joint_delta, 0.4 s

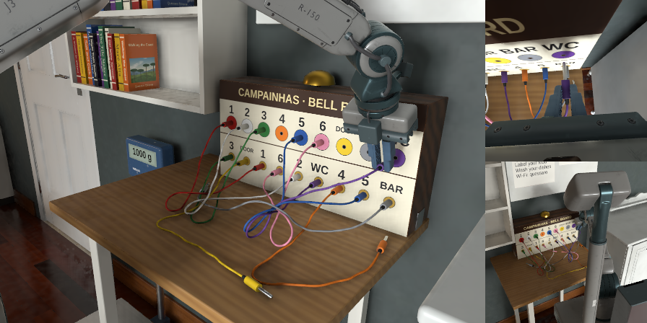R joints 11 52 -11 65 29 44 -45, 777 -169 166, 42 8 -90, 18 -98 0, 12. Torso joints 575. Camera 160 -542 394, 58 75 -32, 79 -61 1

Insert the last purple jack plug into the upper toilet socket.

R498512497474497512510488
